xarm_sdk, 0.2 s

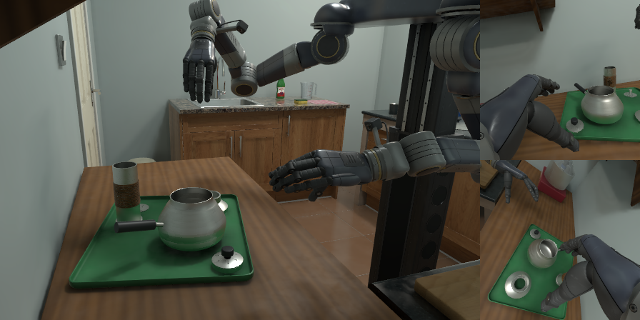R 487 -174 322, 0 0 -100, 43 90 0, 96, tips 15 -12 123, 21 106 124, 4 106 125, -13 107 122, -28 104 102. L 420 146 175, 48 -54 -69, -85 -9 -52, 96, tips 15 12 123, 21 -106 124, 4 -106 125, -13 -107 122, -28 -104 102. Base. Camera 792 684 422, -41 -87 -29, -91 42 2
right.set_servo_cartesian([487.3, -173.5, 322.1, -180.0, -0.2, 154.5])
right.set_gripper_position(850)
right.move_thumb(15.0, -12.1, 123.1)
right.move_index(21.1, 105.7, 124.2)
right.move_middle(4.0, 106.3, 125.3)
right.move_ring(-12.5, 106.7, 121.6)
right.move_little(-28.1, 104.4, 102.2)
left.set_servo_cartesian([419.7, 145.5, 174.9, -143.2, -30.0, -104.5])
left.set_gripper_position(850)
left.move_thumb(15.0, 12.0, 123.1)
left.move_index(21.1, -105.7, 124.2)
left.move_middle(4.0, -106.2, 125.3)
left.move_ring(-12.6, -106.9, 121.5)
left.move_little(-28.2, -104.4, 102.2)
base.move(0.0, 0.0, 0.0)

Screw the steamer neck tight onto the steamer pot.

right.set_servo_cartesian([487.3, -173.7, 322.2, -180.1, -0.2, 154.5])
right.move_index(21.1, 105.6, 124.2)
right.move_ring(-12.6, 106.7, 121.6)
left.set_servo_cartesian([444.4, 114.7, 186.9, -136.9, -30.5, -110.7])
base.move(-0.1, 0.0, 0.0)
